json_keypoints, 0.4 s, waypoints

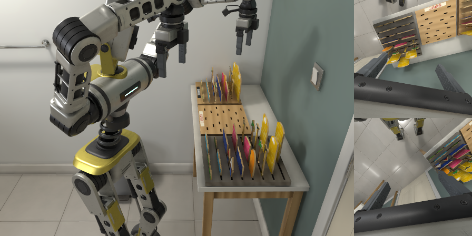R 279 0 558, 0 0 -100, 0 100 0, 110. L 365 432 494, 0 0 -100, 0 100 0, 110. Base. Camera 711 -759 927, -41 74 -54, 88 48 -1
{"right": {"points": [279.3, 0.3, 678.0, 279.3, -64.6, 557.9, 279.3, 65.4, 558.0]}, "left": {"points": [364.6, 431.6, 613.8, 364.6, 496.7, 493.8, 364.6, 366.7, 493.7]}, "base": [0.0, 0.0, 0.000]}

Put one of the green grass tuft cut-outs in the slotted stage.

{"right": {"points": [279.1, 0.8, 678.1, 279.1, -64.2, 558.0, 279.0, 65.8, 558.1]}, "left": {"points": [314.7, 486.3, 527.2, 315.0, 552.0, 407.6, 300.0, 422.9, 407.2]}}
